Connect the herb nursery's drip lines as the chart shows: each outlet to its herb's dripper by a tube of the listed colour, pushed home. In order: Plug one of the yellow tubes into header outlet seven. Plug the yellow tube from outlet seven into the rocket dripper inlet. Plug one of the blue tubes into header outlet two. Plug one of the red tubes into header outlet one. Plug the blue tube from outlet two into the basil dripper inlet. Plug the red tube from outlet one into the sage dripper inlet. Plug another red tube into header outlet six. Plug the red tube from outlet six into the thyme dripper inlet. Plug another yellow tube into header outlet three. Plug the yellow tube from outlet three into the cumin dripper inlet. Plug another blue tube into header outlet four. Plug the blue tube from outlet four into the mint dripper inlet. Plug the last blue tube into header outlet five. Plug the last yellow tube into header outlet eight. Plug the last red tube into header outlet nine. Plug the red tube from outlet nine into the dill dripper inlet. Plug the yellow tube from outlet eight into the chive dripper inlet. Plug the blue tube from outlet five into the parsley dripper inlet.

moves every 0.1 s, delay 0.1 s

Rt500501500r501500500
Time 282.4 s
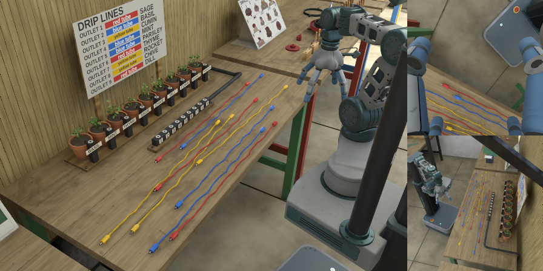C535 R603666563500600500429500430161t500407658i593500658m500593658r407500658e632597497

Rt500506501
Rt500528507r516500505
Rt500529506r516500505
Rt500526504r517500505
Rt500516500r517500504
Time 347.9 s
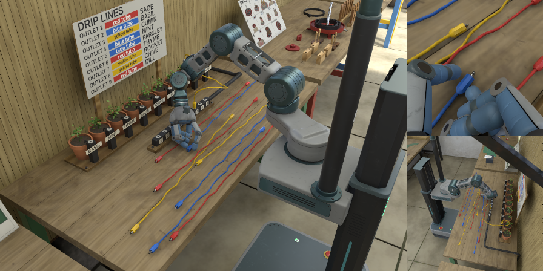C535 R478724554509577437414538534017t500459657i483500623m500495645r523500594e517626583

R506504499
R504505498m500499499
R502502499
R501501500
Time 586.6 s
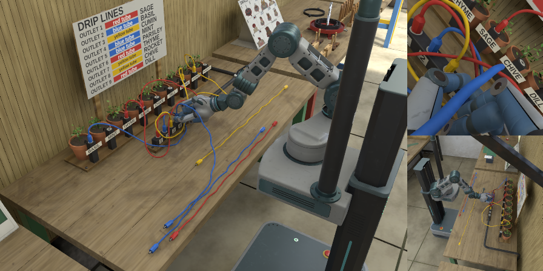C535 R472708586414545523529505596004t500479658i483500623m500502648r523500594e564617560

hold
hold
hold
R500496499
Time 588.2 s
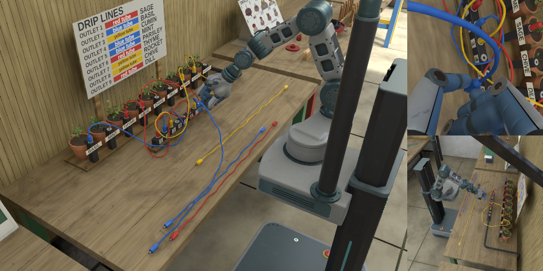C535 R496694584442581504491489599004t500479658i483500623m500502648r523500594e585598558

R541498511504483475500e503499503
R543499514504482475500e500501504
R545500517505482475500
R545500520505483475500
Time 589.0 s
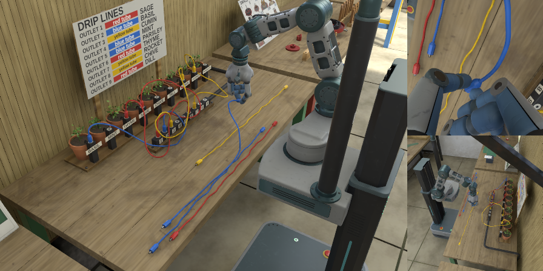C535 R535694599506600503440501580003t500480658i483500623m500502648r523500594e585596561

R544507531505484475500
R542512532506484475500
R540517533506484476500
R537524534505484477500
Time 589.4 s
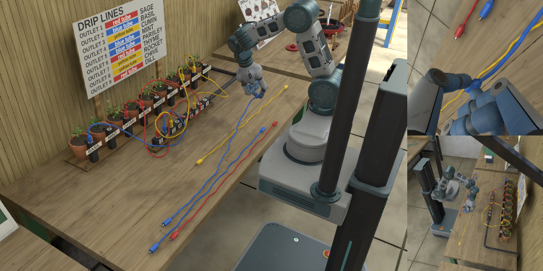C535 R554698612536592514426519564003t500480658i483500623m500502648r523500594e576598565

R533530533505485478500e464526519
R527534528505487482500
R522535522504490486500
R513534514503494491500
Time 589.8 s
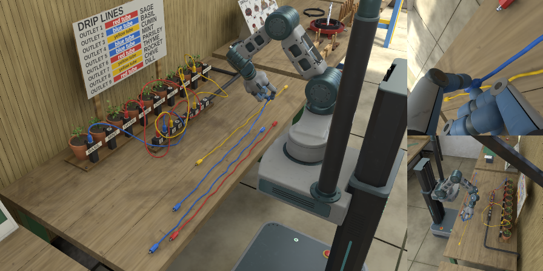C535 R567710625556578527422537551003t500480658i483500623m500502648r523500594e563607573

R505531506502497496500
R501525502
R501519500
R500511500
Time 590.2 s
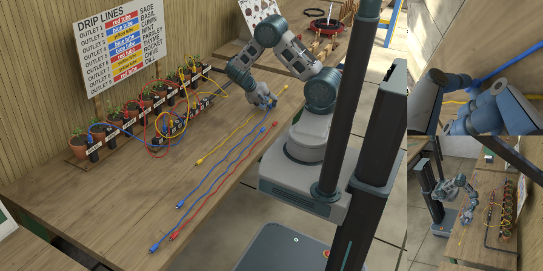C535 R570721628559574531423541549003t500480658i483500623m500502649r523500594e555616578

hold
hold
Rt500493498m500499500
Rm500500499
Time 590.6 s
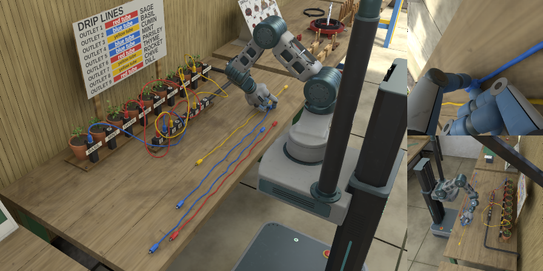C535 R570722628559574531423540549003t500479658i483500623m500501648r523500594e555617578

Rt500493498m500500501
Rt500493497m500501501
Rt500491499
Rt500485501
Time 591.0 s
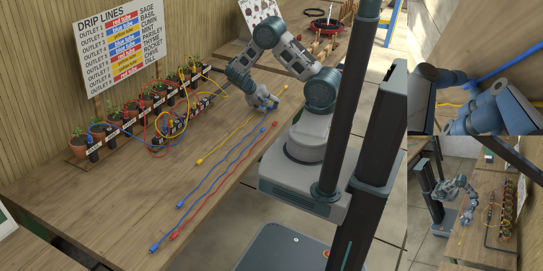C535 R570723628559575531423540549012t500469655i483500623m500501648r523500594e554618578

Rt500490503
hold
hold
Rt500501500
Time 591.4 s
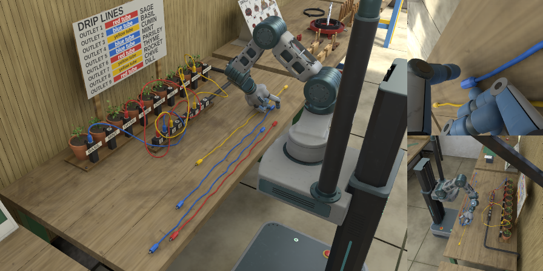C535 R570723628559575531423540549024t500458657i483500623m500501648r523500594e555618578

Rt500501500
hold
hold
hold
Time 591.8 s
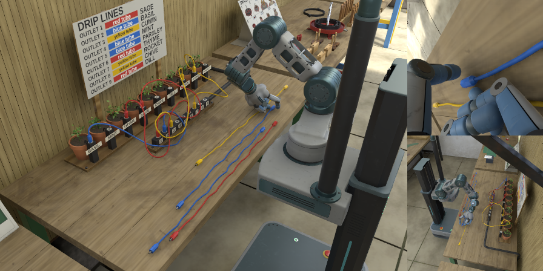C535 R570723628559575531423540549023t500459657i483500623m500501648r523500594e555618578

hold
hold
hold
hold
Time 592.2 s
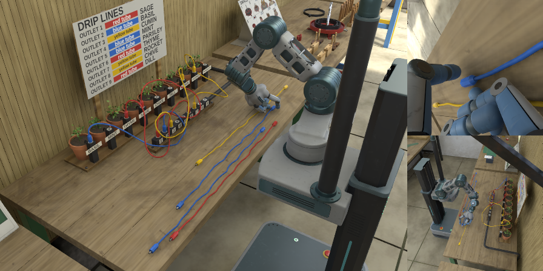C535 R570723628559575531423540549023t500459657i483500623m500501648r523500594e555618578

hold
hold
R500490500
R500479500
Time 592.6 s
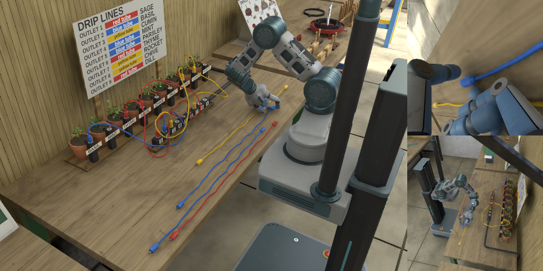C535 R570723628559575531423540549023t500459657i483500623m500501648r523500594e555618578

R500468500
R500460500e516482489
R499453500
R499449499
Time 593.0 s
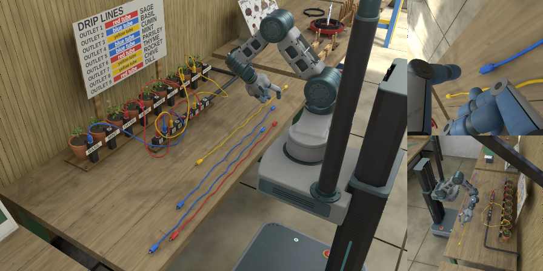C535 R570708628558575531422540549023t500459657i483500623m500501648r523500594e560610575

R499448499
R499447499
R498447498
R495454498
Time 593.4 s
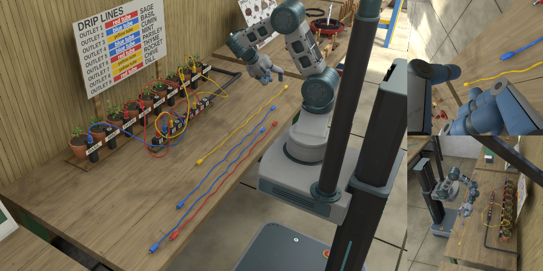C535 R569686627558575531422540548023t500459657i483500623m500501648r523500594e567601569

R493488497
R493526496
R495548498e484518509
R496552498500500499500e485522509
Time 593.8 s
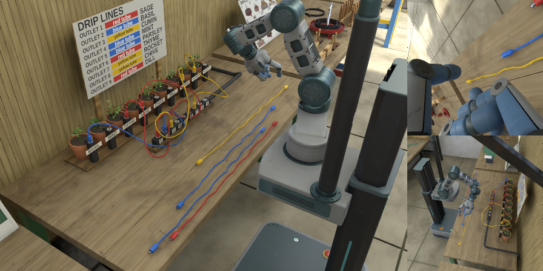C535 R567686626559575531423540549023t500459657i483500623m500501648r523500594e566599568

R498550499
R499545499
R500536500
R500526500
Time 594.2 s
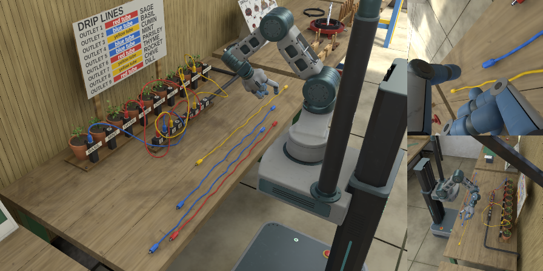C535 R566706626560574531423541549023t500459657i483500623m500501648r523500594e559608572

R500514500
R500505500
hold
hold
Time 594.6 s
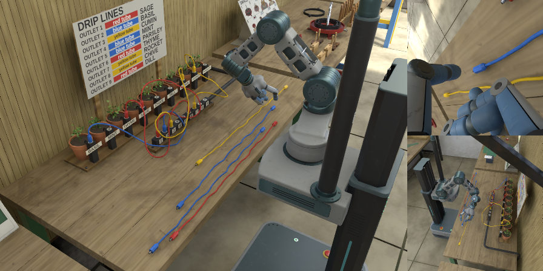C535 R566711626559574531423541549023t500459657i483500623m500501648r523500594e556611574

hold
Rm500492495
hold
hold
hold
